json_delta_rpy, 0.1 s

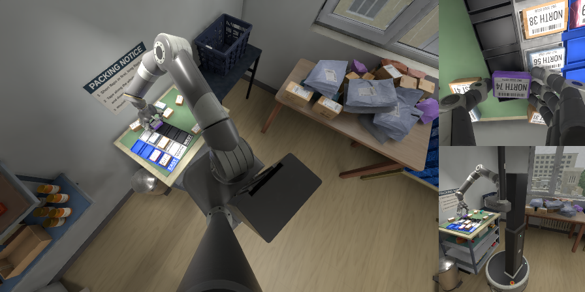R 657 113 102, 0 0 -100, -13 99 0, 71, tips 0 -48 176, 30 44 178, 0 45 178, -30 44 178. Base. Camera -17 120 985, 27 -24 -93, -66 -75 0

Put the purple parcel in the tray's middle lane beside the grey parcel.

{"arm": {"position": {"x": 3.7, "y": 22.0, "z": -1.2}, "rotation": {"roll": -0.1, "pitch": 0.1, "yaw": 3.1}, "grip": 0.37}}
